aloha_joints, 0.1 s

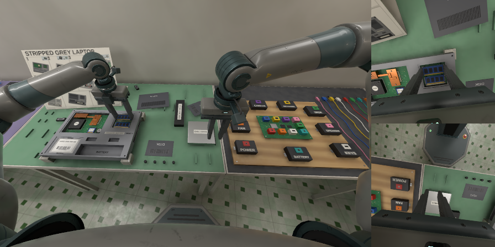R joints 104 31 -99 134 -82 81 102, 413 -99 134, 0 0 -100, 0 100 0, 30. L joints 72 54 -71 110 82 -98 53, 562 320 62, 0 0 -100, -1 -100 0, 66. Torso joints 622. Base. Camera 131 3 559, 62 2 -78, 3 -100 0
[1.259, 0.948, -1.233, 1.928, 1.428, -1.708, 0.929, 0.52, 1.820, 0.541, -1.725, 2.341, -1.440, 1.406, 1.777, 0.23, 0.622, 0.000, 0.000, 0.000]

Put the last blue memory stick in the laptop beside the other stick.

[1.258, 0.947, -1.233, 1.927, 1.429, -1.708, 0.928, 0.63, 1.820, 0.541, -1.725, 2.341, -1.440, 1.406, 1.777, 0.23, 0.622, 0.000, 0.000, 0.000]
